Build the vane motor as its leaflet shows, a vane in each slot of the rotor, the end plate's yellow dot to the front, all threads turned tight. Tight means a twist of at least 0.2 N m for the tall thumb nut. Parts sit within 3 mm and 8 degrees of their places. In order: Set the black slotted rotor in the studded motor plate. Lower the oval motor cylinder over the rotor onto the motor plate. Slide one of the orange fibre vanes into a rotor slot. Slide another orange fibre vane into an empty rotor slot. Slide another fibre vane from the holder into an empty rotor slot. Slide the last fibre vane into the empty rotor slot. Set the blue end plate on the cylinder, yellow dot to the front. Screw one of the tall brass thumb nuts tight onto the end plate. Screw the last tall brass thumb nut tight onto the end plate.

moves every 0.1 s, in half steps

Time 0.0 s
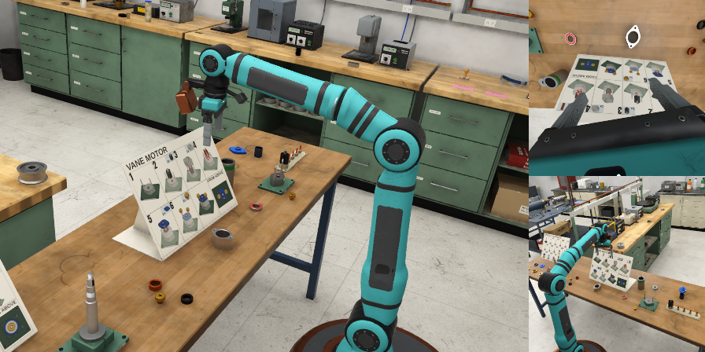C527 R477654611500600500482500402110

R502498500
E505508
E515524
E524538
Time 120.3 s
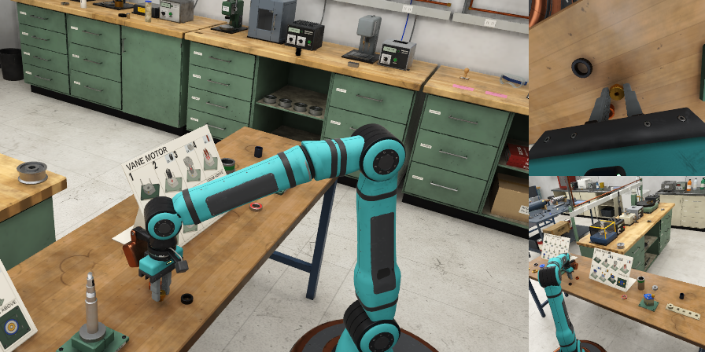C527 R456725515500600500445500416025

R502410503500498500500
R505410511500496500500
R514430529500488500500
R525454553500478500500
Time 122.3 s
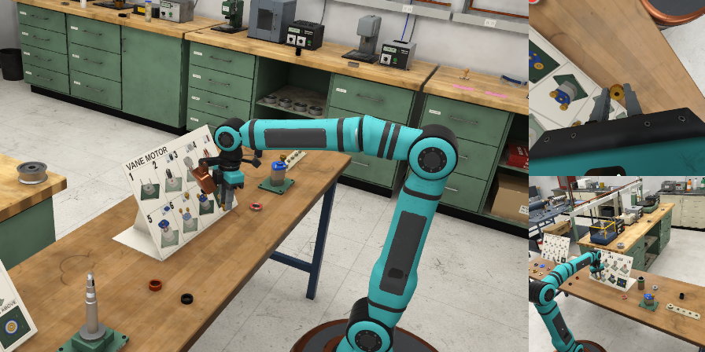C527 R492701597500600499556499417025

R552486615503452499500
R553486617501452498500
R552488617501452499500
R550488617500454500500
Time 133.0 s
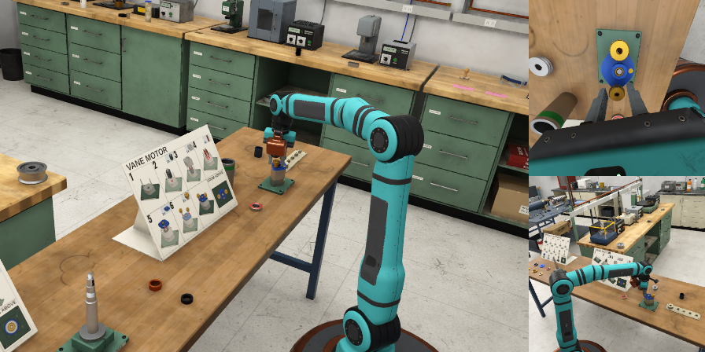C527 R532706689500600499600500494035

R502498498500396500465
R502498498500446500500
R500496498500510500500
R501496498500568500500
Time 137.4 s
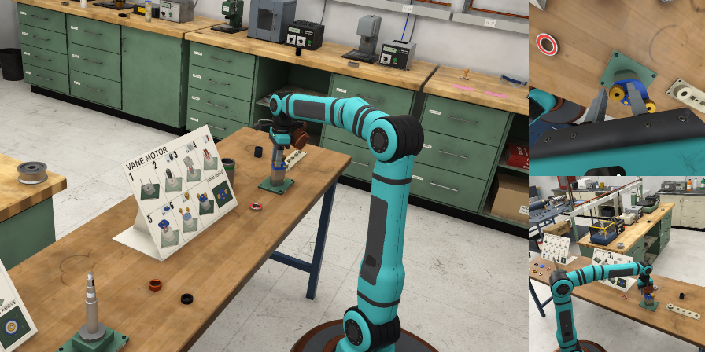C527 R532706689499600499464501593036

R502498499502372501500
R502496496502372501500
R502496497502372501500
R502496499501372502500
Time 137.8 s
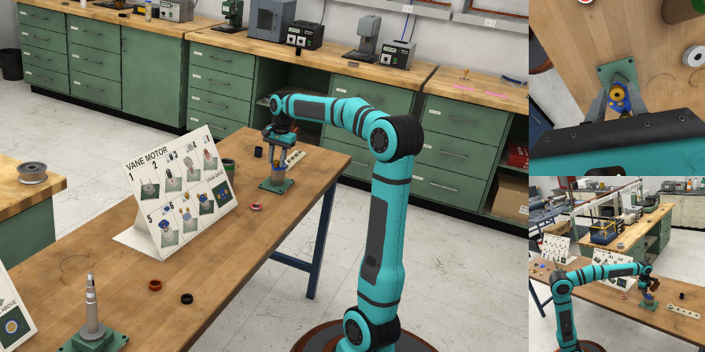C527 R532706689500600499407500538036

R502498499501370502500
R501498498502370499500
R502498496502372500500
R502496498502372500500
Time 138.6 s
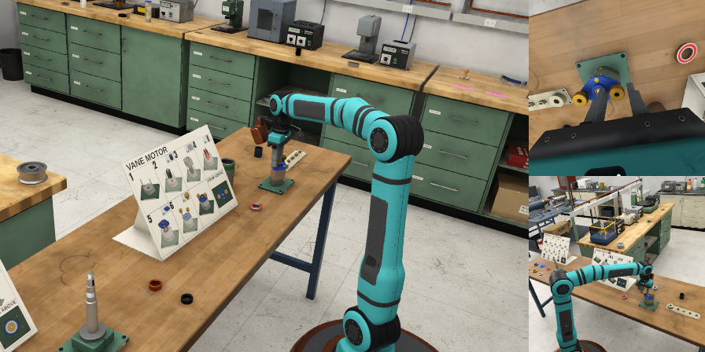C527 R532706689500600500468500405036

R501498497501372502500
R502498498500372502500
R502496498500372500500
R502496498500372500500
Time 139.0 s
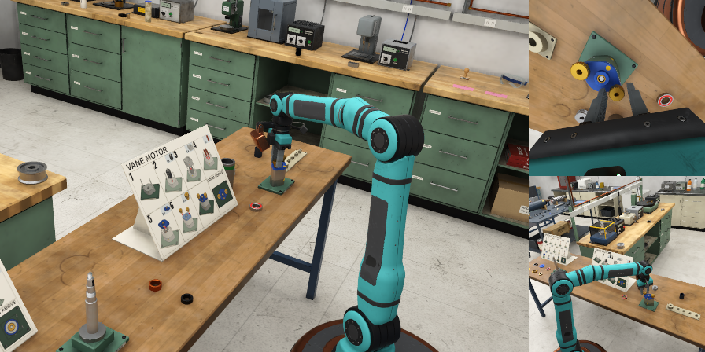C527 R532706689500600500547500412036

R501496498500372500500
R501498498500372500500
R501498499500372500500
R501498497501372502500
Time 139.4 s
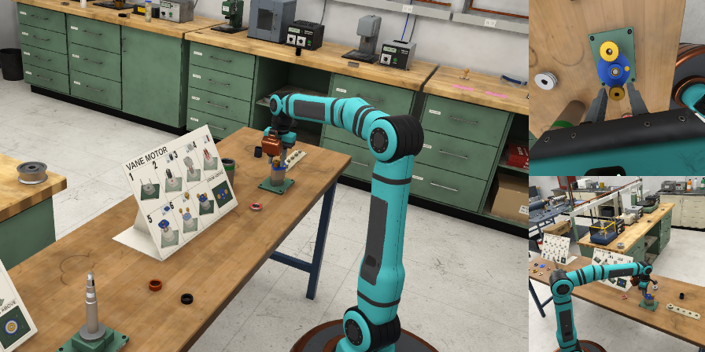C527 R532706689500600499596500474036

R501498497501380502500
R502496498502396500465
R502496498500446500500
R502496498500510500500
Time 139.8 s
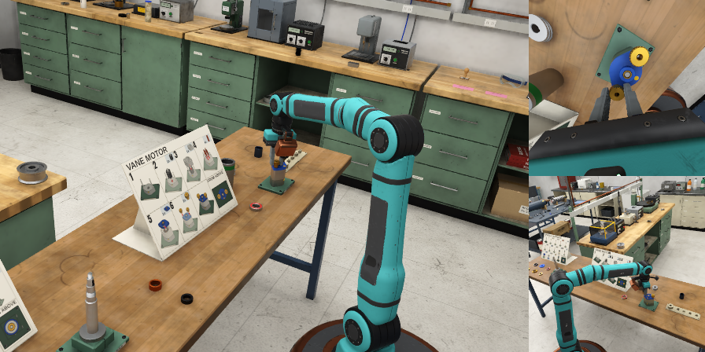C527 R532706689499600500596501526025

R501498496500570500500
R500498498500606500500
R502498498500622500500
R502498498500628500500
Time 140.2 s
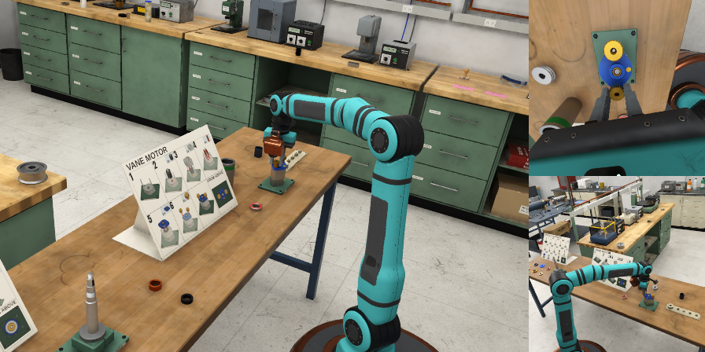C527 R532706689499600500593501463025

R501498498500628500500
R501498497499628498500
R502496496499628498500
R503496497498628499500
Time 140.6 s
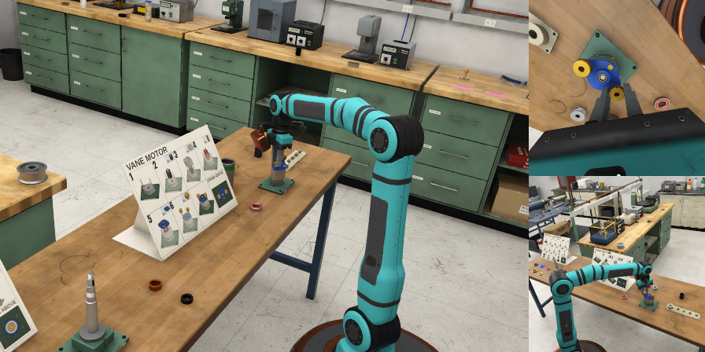C527 R532706689500600500536500407025

R502496496500628500500
R501496496500628500500
R502496498500628500500
R502496498500628500500
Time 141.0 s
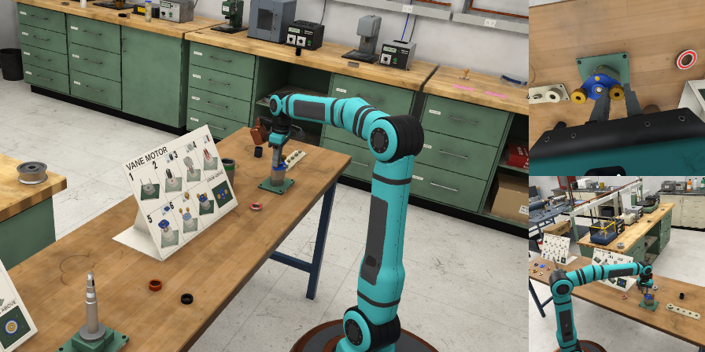C527 R532706689500600500457500410025

R501496497498628501500
R501496497498630501500
R502496496500630500500
R502496497500628500500
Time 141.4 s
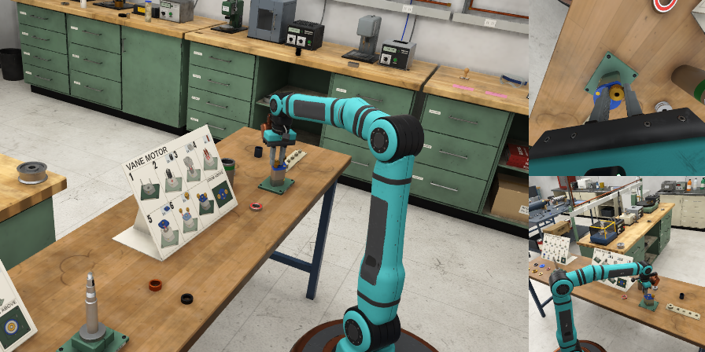C527 R532706689500600500405500470025

R502496496500628500500
R503496497498628500500
R502496498498628500500
R502496498498628500500
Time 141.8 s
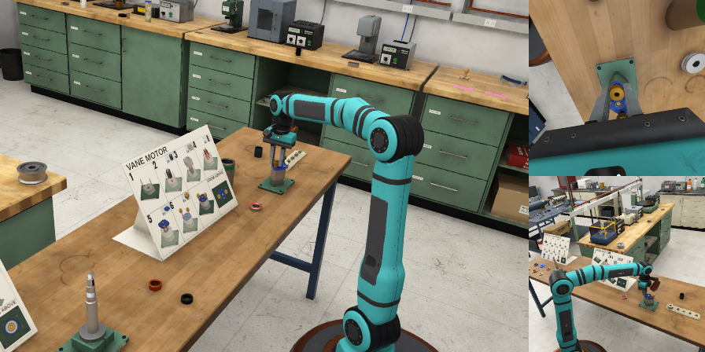C527 R532706689499600500412500548025

R501496497500628500500
R501496497499628498500
R501496496499628499500
R502496497498628499500
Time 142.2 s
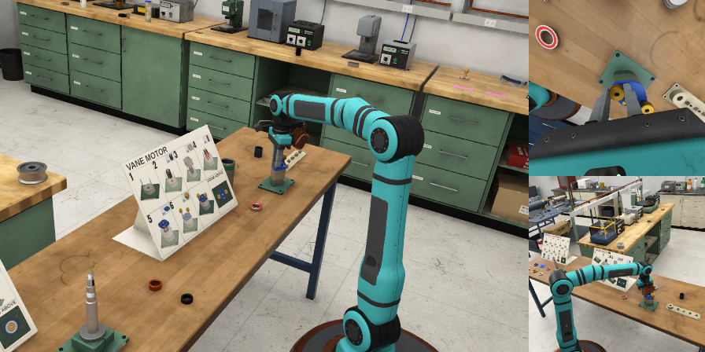C527 R532706689499600500475500597025

R501496496498630499500
R503496496498630500500
R502496498498624500500
R501496498498610501500
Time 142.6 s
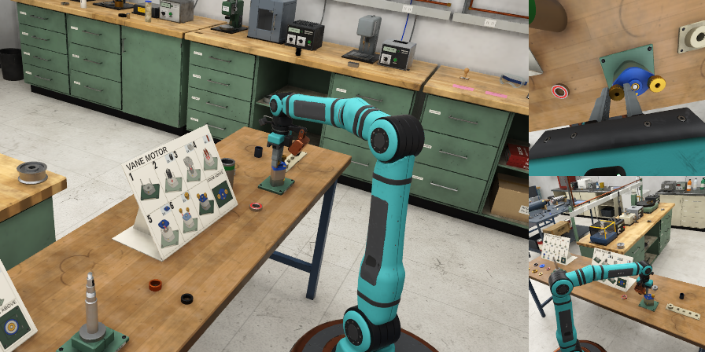C527 R532706689500600500552500585025

R501496497498586501500
R500496497497552500500
hold
hold
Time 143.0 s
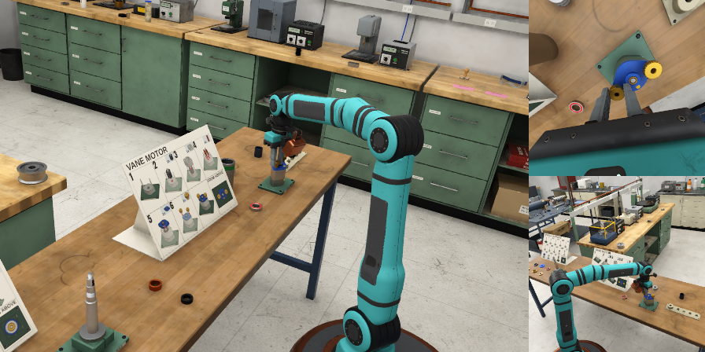C527 R532706689500600500576500565025

hold
R503496497499470502510
R503496497500438503500
R501496499501404501500
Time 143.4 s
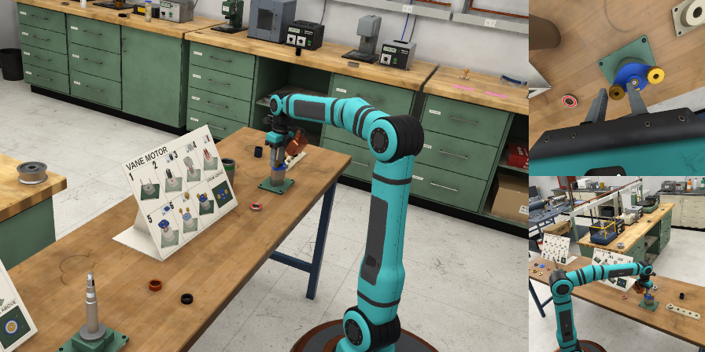C527 R532706689499600500558501581035

R502498499501386502500
R501498497500376500500
R501498497500372500500
R502496498502372500500
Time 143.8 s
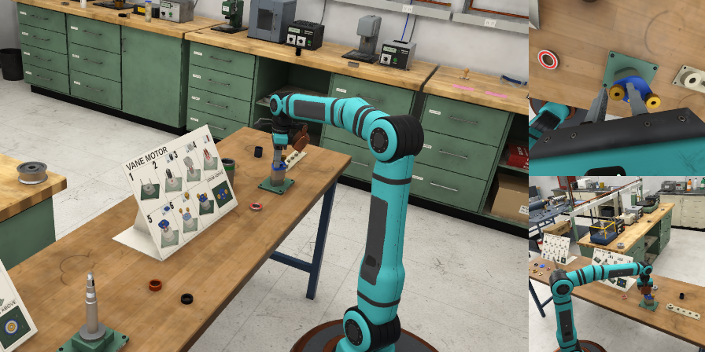C527 R532706689500600499484501599035

R502496498502370500500
R501496498502372501500
R501498498502372501500
R501498498502372501500
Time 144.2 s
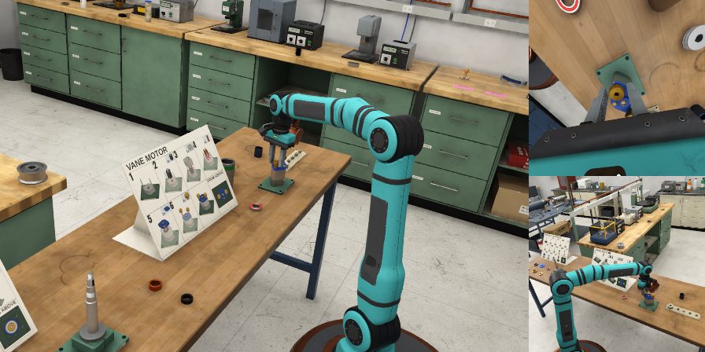C527 R532706689500600500417500556035

R503498497500372500500
R503496496500372500500
R501496498500372500500
R502496498500372502500
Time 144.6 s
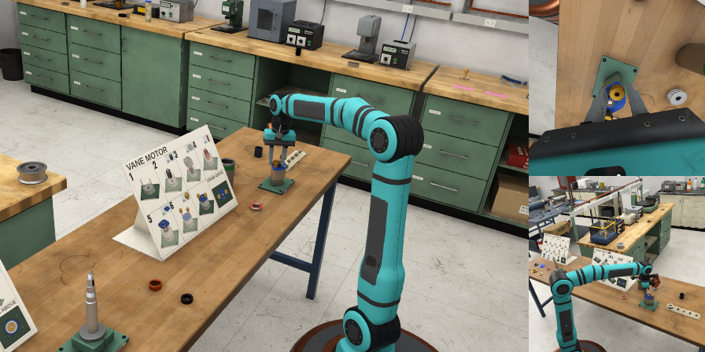C527 R532706689500600500403500478035

R500498498500372502500
R501498498501372503500
R501498498502372501500
R503496497501372501500
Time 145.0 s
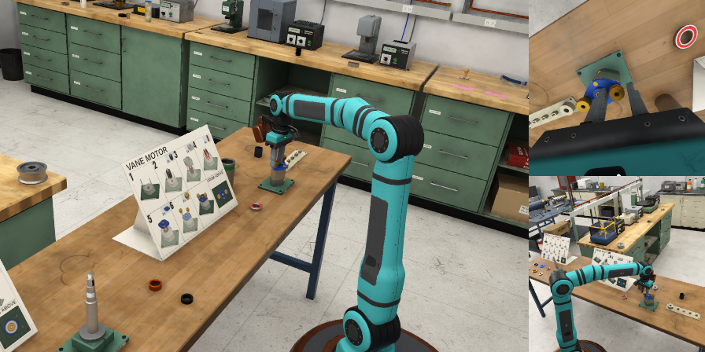C527 R532706689500600500449500414035

R503496498500372500500
R501498497500370500500
R501498498500370500500
R500498498500372500500
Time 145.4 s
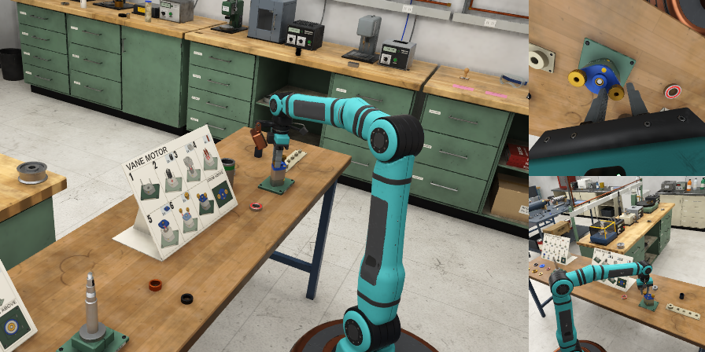C527 R532706689500600500529500404035

R502496498500372502500
R501496498499372502500
R501498498500372500500
R501498499500372500500
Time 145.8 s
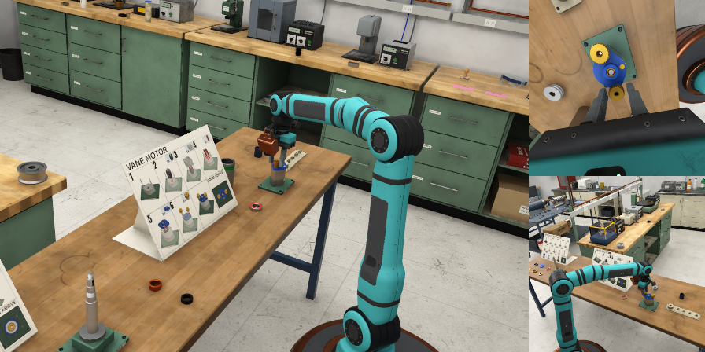C527 R532706689500600500589500455035

R502498499500372500500
R502496499501382502500
R502496498502396502465
R502496498502446500500
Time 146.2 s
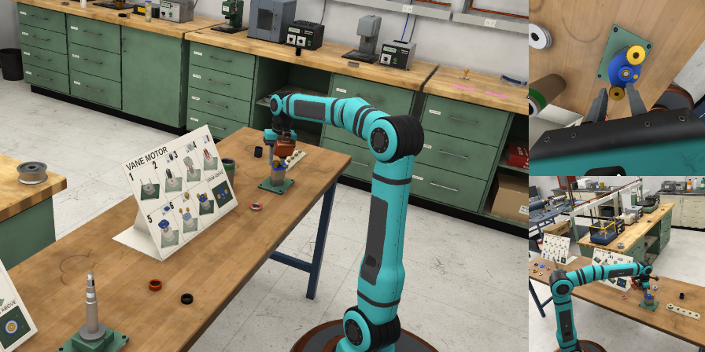C527 R532706689499600500597501525025

R501498496500510498500
R501498498498570499500
R500498498500604500500
R502498498500622500500
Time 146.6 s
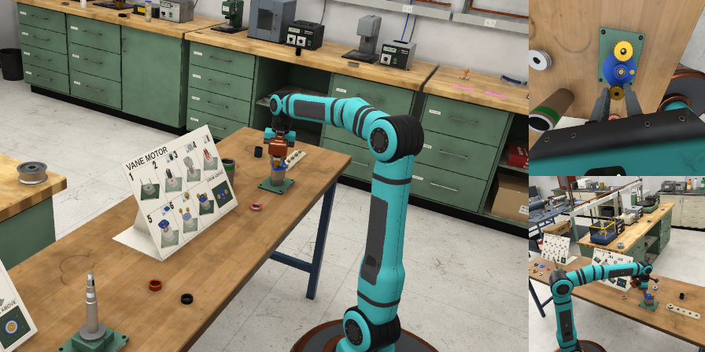C527 R532706689500600500598500482025

R502498498500628500500
R501498498500628500500
R501498497500628500500
R503498497500628500500
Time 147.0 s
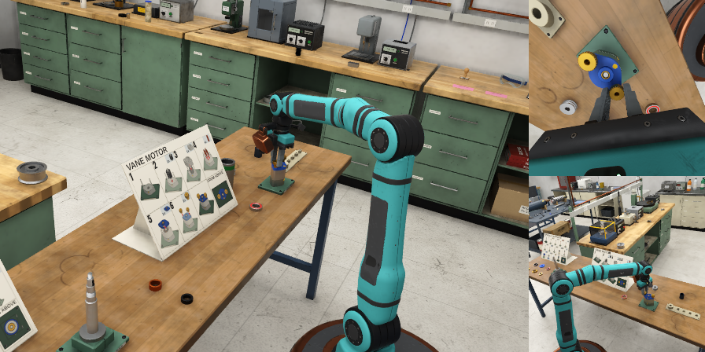C527 R532706689499600500555500416025

R503498497498628499500
R502498496498628499500
R501498496498628499500
R502498498500628500500
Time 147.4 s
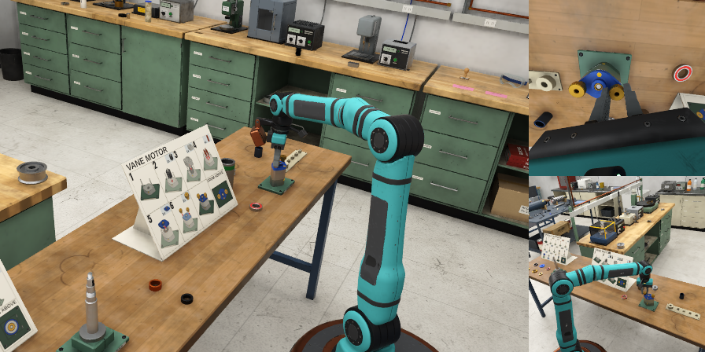C527 R532706689500600500477500403025

R502498498500628500500
R501498497498628501500
R502496496498630501500
R502496496499630499500
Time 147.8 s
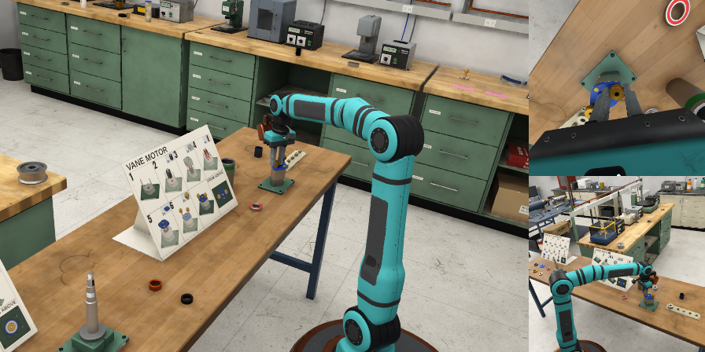C527 R532706689499600500413499451025

R502496497498628499500
R502496496498628499500
R501496496500628500500
R502496498500628500500
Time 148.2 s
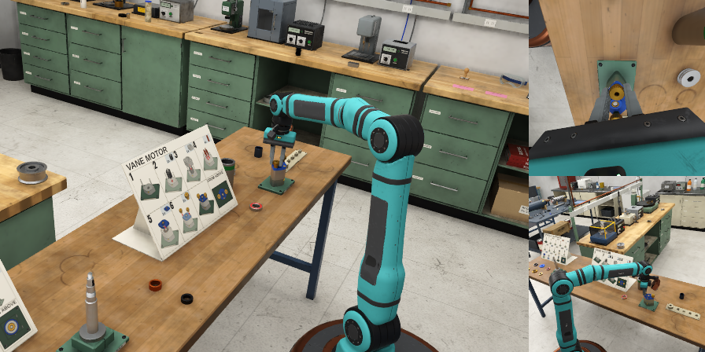C527 R532706689500600500404500529025

R502496498500628500500
R501496497500628500500
R501496497500628500500
R501496496499628499500
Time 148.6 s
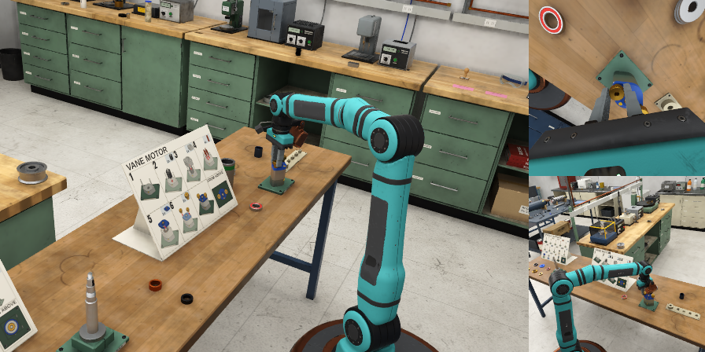C527 R532706689500600500456500590025

R502496497498630499500
R501496496498630499500
R503496496498628500500
R502496498498624500500
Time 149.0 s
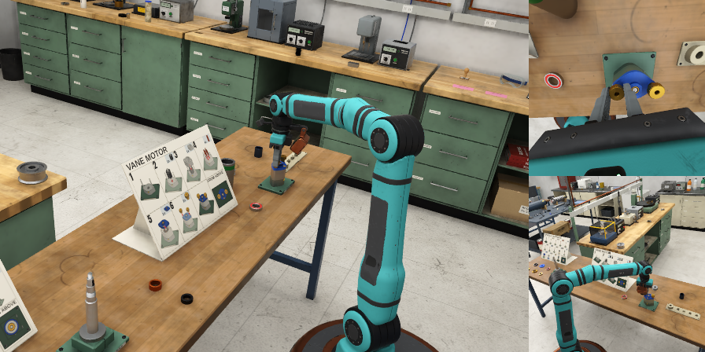C527 R532706689500600500535500594025

R501496498498610501500
R501496497498588501500
R500496497498552501500
hold
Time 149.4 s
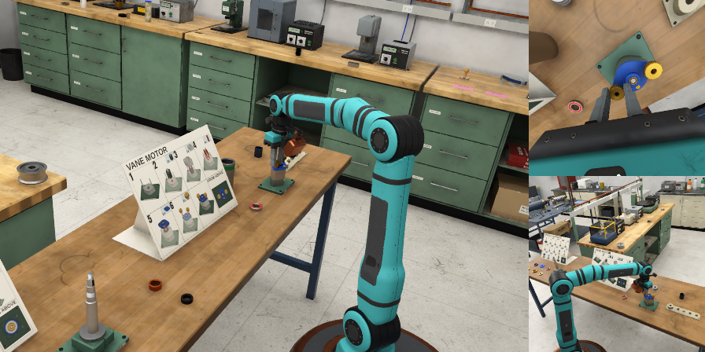C527 R532706689500600500575500566025

hold
hold
R503496497499472502510
R503496497499440502500
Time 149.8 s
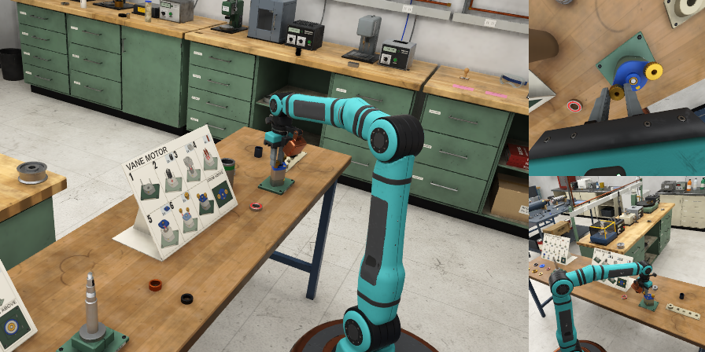C527 R532706689500600500569500572034

R503496497500408500500
R502498499500388500500
R501498497500378500500
R499498498500374500500
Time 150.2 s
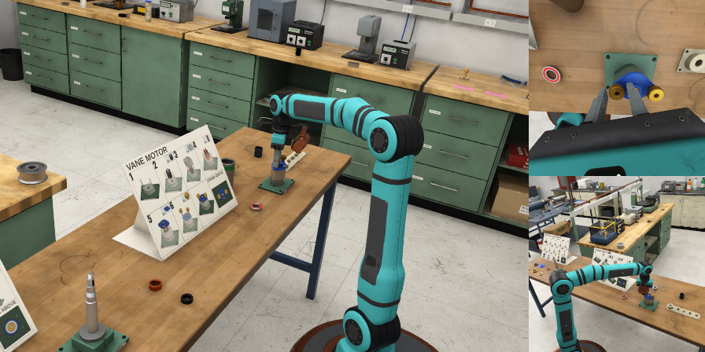C527 R532706689500600499506501600035

R502496498500374502500
R502496498502374502500
R502496499502374500500
R501498498502374501500
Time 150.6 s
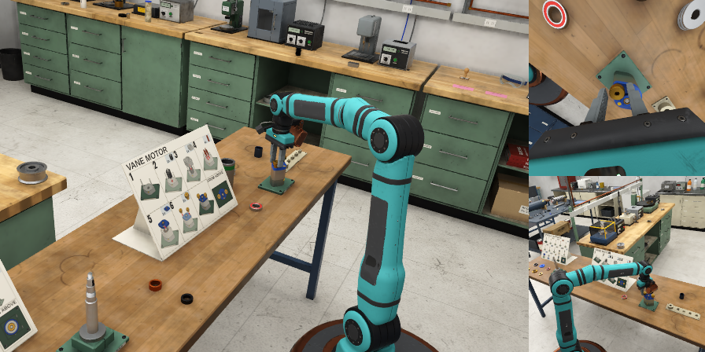C527 R532706689500600500433500574035

R501498498500374500500
R500498497501374501500
R501496497501372502500
R501496497501372502500
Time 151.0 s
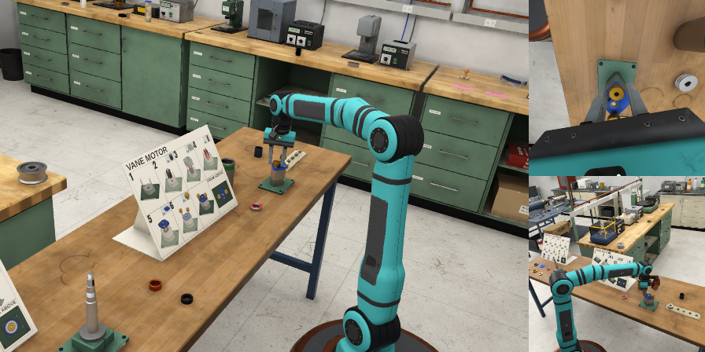C527 R532706689500600500400500502035

R502498498500374500500
R502498498502374500500
R503498497502374501500
R502496496501374503500
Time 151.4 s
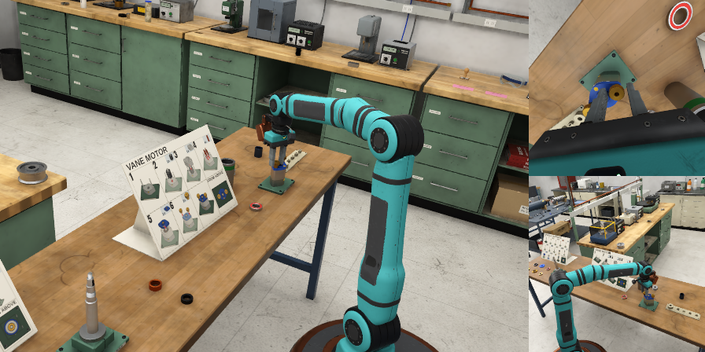C527 R532706689500600500429500430035

R501496498500374500500
R502496499500374500500
R502498499500378500500
R501498498501392502500
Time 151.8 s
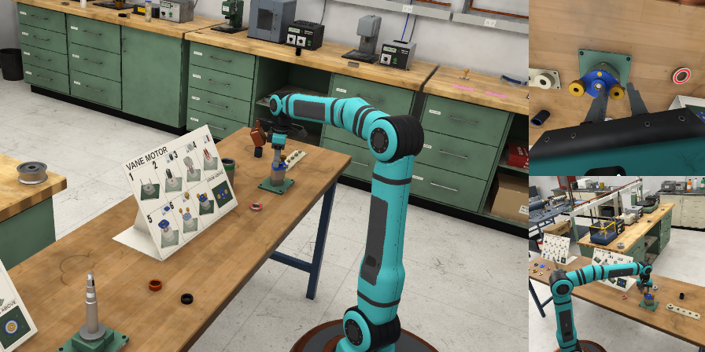C527 R532706689500600500490500400035

R502498498500420502465
R502496498500480500500
R502496498500540500500
R501496496500590500500
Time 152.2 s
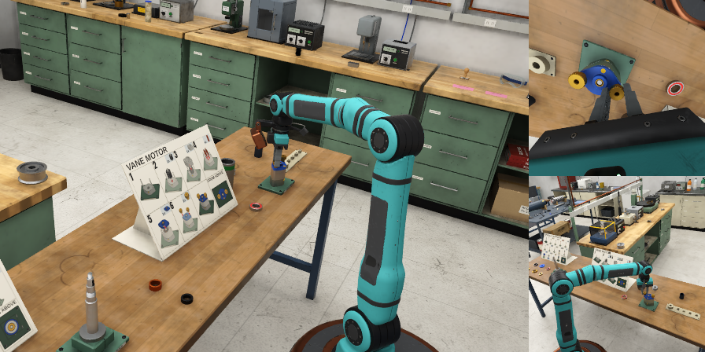C527 R532706689499600500506500400025

R502496498498616500500
R502496498498630500500
R502496498500632500500
R501496497499632498500
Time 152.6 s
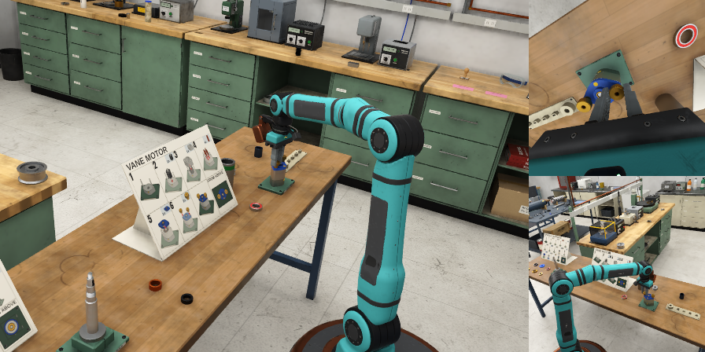C527 R532706689499600500432500427025

R500496497499632498500
R503496497498632499500
R502496497500630500500
R501496496500630500500
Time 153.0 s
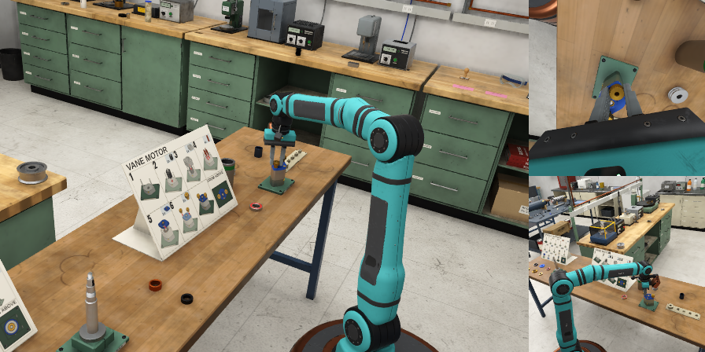C527 R532706689500600500400500501025

R502496498500630500500
R502496498500632500500
R501496497500634500500
R501496497499626498500
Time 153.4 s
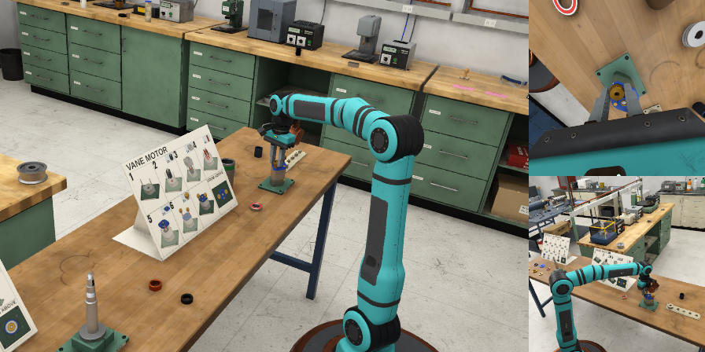C527 R532706689500600500433500574026

R501496499500608500500
R502498497500576500500
R504498497500542500500
hold
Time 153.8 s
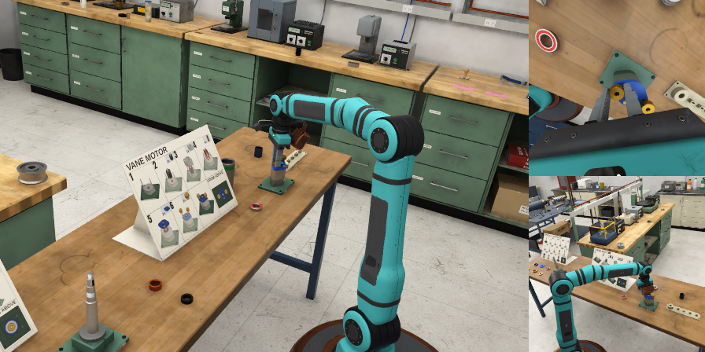C527 R532706689500600500470500595025

hold
hold
R501498496500510500500
R501498496500518500500
R501498496500524500500
